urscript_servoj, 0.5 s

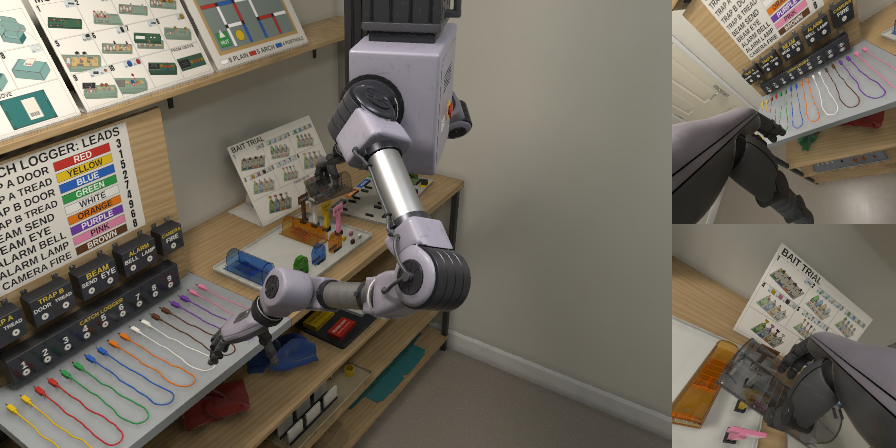R joints -31 44 108 5 -51 64, 337 -509 170, -1 1 -100, 83 -56 -1, 50, tips 15 14 124, 23 79 125, 5 78 125, -14 78 121, -34 77 110. L joints -57 49 129 -5 -36 52, 246 377 204, 0 0 -100, -100 0 0, 96, tips 15 12 123, 26 -105 124, 5 -106 125, -16 -106 122, -40 -102 103. Torso joints 793. Base. Camera -221 1272 1060, 25 -84 -49, -96 -28 -2
servoj([-0.5469, 0.7724, 1.8852, 0.0835, -0.8865, 1.1200]) # right
rq_move(123) # right
set_thumb([0.015, 0.014, 0.124]) # right
set_index([0.023, 0.079, 0.125]) # right
set_middle([0.005, 0.078, 0.125]) # right
set_ring([-0.014, 0.078, 0.121]) # right
set_little([-0.034, 0.077, 0.110]) # right
servoj([-0.9936, 0.8474, 2.2465, -0.0858, -0.6309, 0.9162]) # left
rq_move(0) # left
set_thumb([0.015, 0.012, 0.123]) # left
set_index([0.026, -0.105, 0.124]) # left
set_middle([0.005, -0.106, 0.125]) # left
set_ring([-0.016, -0.106, 0.122]) # left
set_little([-0.040, -0.102, 0.103]) # left
set_torso([0.793])
set_base([0.000, 0.000, 0.0000])

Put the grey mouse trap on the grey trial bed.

servoj([-0.5560, 0.8636, 1.7901, 0.0778, -1.1544, 1.6870]) # right
rq_move(162) # right
set_thumb([0.016, 0.029, 0.122]) # right
set_index([0.023, 0.069, 0.124]) # right
set_middle([0.005, 0.074, 0.125]) # right
set_ring([-0.014, 0.076, 0.122]) # right
servoj([-0.9912, 0.8424, 2.2476, -0.0832, -0.6338, 0.9086]) # left
